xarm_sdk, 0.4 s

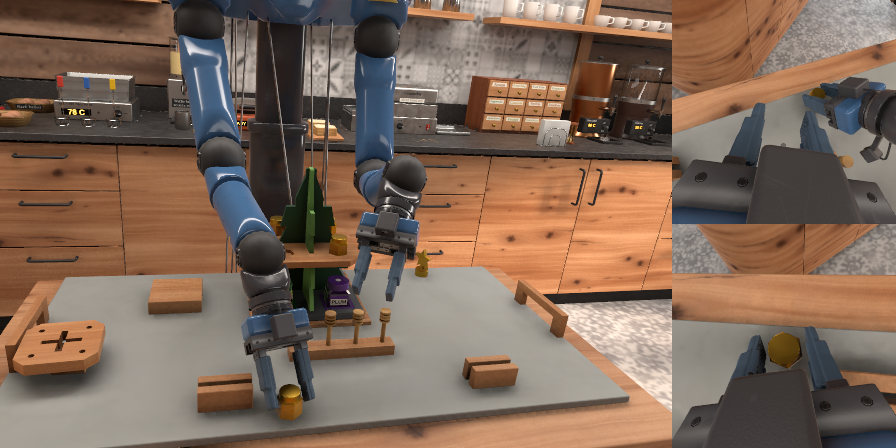R 782 -75 45, 66 16 -73, 23 -97 0, 46. L 717 58 185, 68 -39 -62, -50 -87 0, 42. Base. Camera 1389 -180 541, -91 23 -34, 22 97 8
right.set_servo_cartesian([781.6, -74.8, 44.7, 179.8, -42.9, 13.6])
right.set_gripper_position(416)
left.set_servo_cartesian([717.1, 58.2, 185.3, -180.0, -51.6, -29.9])
left.set_gripper_position(377)
base.move(0.0, 0.0, 0.0)

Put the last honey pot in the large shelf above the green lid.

right.set_servo_cartesian([781.3, -75.0, 44.9, 179.8, -42.9, 13.6])
right.set_gripper_position(55)
left.set_servo_cartesian([717.1, 58.2, 185.2, -180.0, -51.7, -29.8])
base.move(0.2, 0.0, 0.0)
